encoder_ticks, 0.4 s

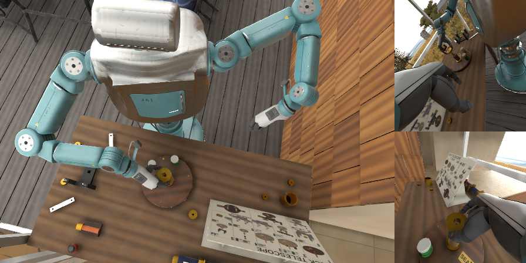R joints 64 43 -75 124 53 -50 65, 398 -11 161, -25 48 -84, 89 45 -1, 31, tips 15 16 124, 16 80 125, 7 45 63. L joints 70 118 -73 131 130 -60 -69, 253 380 228, 0 0 -100, -35 94 0, 33, tips 15 -14 124, 15 -80 125, 6 -44 74. Torso joints 323. Base. Camera 577 82 1122, -34 6 -94, 10 99 2
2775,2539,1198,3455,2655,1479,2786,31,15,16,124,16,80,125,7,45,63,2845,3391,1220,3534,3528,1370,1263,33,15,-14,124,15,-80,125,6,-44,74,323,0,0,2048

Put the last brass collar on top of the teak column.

2761,2537,1193,3446,2642,1490,2781,15,17,36,120,17,59,122,7,45,62,2845,3391,1219,3534,3528,1371,1262,33,15,-14,124,16,-80,125,6,-44,74,323,0,0,2048
